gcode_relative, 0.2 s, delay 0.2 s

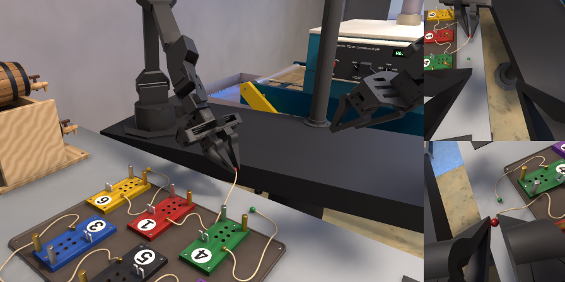R 335 -74 62, 23 65 -72, 94 -34 -1, 10. L 312 128 181, -20 -56 -80, -87 49 -12, 66. Camera 884 157 394, -81 -41 -42, -45 89 0

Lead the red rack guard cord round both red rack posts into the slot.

T1 G91 G1 X-17.1 Y-6.5 Z34.8 A2.5 B-1.0 C0.2 S0.1
